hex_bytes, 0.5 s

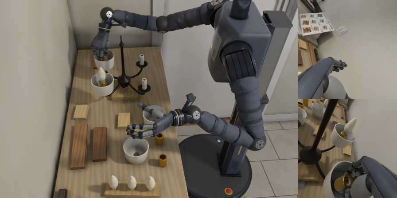R -231 898 1247, 0 100 0, -36 0 -93, 16, tips 12 25 125, 19 67 126, 7 45 69, -10 41 63, -21 41 57. L -45 765 707, -95 -13 27, 27 1 96, 96, tips 15 12 123, 21 -106 124, 4 -106 125, -13 -107 122, -28 -104 102. Base. Camera 1894, 0 69 72, 100 0 0

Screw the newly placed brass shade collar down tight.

800800800800800800C087C86C88417D793684E800800800800800800800800800800800800800800800000800800800800800800800800800800800800800800800800800800
